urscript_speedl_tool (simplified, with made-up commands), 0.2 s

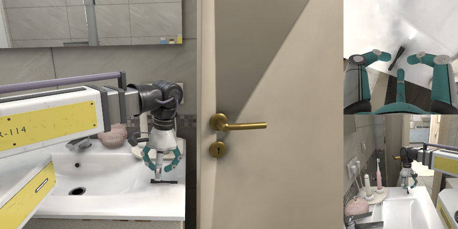R -48 401 695, -12 99 1, 6 0 100, 36, tips 0 -31 135, 20 12 131, -20 12 131. Camera 432, -1 30 95, 100 3 0

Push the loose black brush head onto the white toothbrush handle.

speedl(in_tool([0.002, 0.000, -0.007, 0.00, 0.00, 0.00]), a=5)
rq_move(190)
set_thumb([0.000, 0.030, -0.008])
set_index([0.000, 0.000, 0.000])
set_middle([0.000, 0.000, 0.000])
